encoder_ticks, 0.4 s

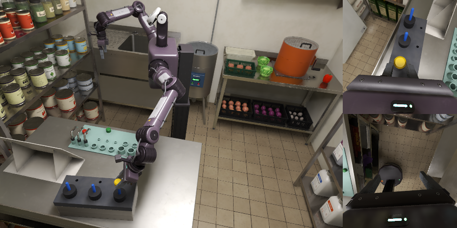R joints -35 144 46 99 -79 41 139, 484 -241 354, 0 0 -100, 0 -100 0, 110. L joints 41 114 -77 54 -33 54 71, 248 828 252, 57 4 -82, 7 -100 0, 32. Torso joints 748. Base. Camera 101 1407 1109, -8 -77 -63, -100 6 6
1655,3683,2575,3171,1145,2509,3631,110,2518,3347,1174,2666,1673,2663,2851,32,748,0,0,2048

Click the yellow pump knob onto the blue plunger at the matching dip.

1655,3682,2575,3171,1145,2509,3631,110,2559,3324,1128,2661,1689,2646,2847,0,748,0,0,2048
